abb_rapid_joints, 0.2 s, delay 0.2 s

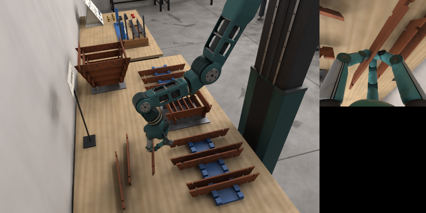R joints -4 21 61 9 -107 19, 469 37 91, 22 -5 -97, 94 -24 22, 0, tips 0 -13 152, 5 3 151, -5 3 152. Torso joints 837. Base. Camera 602 709 851, -20 -76 -62, -96 29 -5
MoveAbsJ [-4.5,20.6,61.2,9.1,-107.3,19.4], vmax, fine, tool0;
g_MoveTo 0.4;
Set_thumb [0.0,-13.5,152.3];
Set_index [5.4,3.1,151.4];
Set_middle [-5.0,2.9,152.0];
Set_torso [836.6];
Set_base [0.0,0.0,0.0];

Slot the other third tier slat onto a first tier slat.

MoveAbsJ [4.9,13.1,77.7,20.6,-110.9,44.5], vmax, fine, tool0;
g_MoveTo 29.0;
Set_thumb [0.0,12.4,135.9];
Set_index [-23.1,-14.0,125.1];
Set_middle [24.6,-14.3,124.5];
